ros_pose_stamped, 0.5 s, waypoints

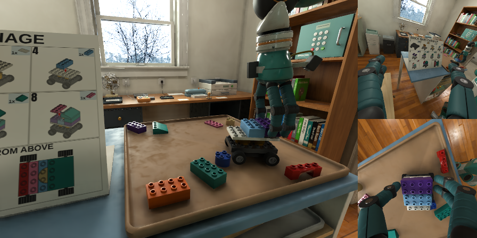R 271 -447 968, -7 -11 -99, -64 77 -4, 68, tips 0 -44 145, 12 42 147, -12 42 146. L 421 456 1199, 58 -79 -19, -76 -61 22, 126, tips 0 75 145, 12 -74 147, -12 -74 147. Base. Head -45 17. Camera 174 -66 1080, 67 -68 -29, -71 -70 0
right_pose: {position: {x: 0.2710, y: -0.4466, z: 0.9677}, orientation: {x: 0.339, y: -0.939, z: 0.038, w: 0.051}}
right_gripper: {position: 0.0685}
right_thumb: {thumb_x: 0.0000, thumb_y: -0.0438, thumb_z: 0.1454}
right_index: {index_x: 0.0115, index_y: 0.0420, index_z: 0.1465}
right_middle: {middle_x: -0.0115, middle_y: 0.0416, middle_z: 0.1464}
left_pose: {position: {x: 0.4213, y: 0.4555, z: 1.1986}, orientation: {x: 0.724, y: -0.269, z: 0.531, w: 0.349}}
left_gripper: {position: 0.1261}
left_thumb: {thumb_x: 0.0000, thumb_y: 0.0752, thumb_z: 0.1454}
left_index: {index_x: 0.0115, index_y: -0.0741, index_z: 0.1465}
left_middle: {middle_x: -0.0115, middle_y: -0.0741, middle_z: 0.1465}
base: {forward: 0.0000, left: 0.0000, turn_left: 0.000}
head: {pan: -0.791, tilt: 0.297}

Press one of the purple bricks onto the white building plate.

right_pose: {position: {x: 0.2975, y: -0.4265, z: 0.9891}, orientation: {x: 0.339, y: -0.941, z: 0.009, w: 0.010}}
right_gripper: {position: 0.0690}
right_thumb: {thumb_x: 0.0000, thumb_y: -0.0443, thumb_z: 0.1454}
right_index: {index_x: 0.0115, index_y: 0.0430, index_z: 0.1465}
right_middle: {middle_x: -0.0115, middle_y: 0.0421, middle_z: 0.1464}
left_pose: {position: {x: 0.4214, y: 0.4555, z: 1.1983}, orientation: {x: 0.724, y: -0.269, z: 0.531, w: 0.349}}
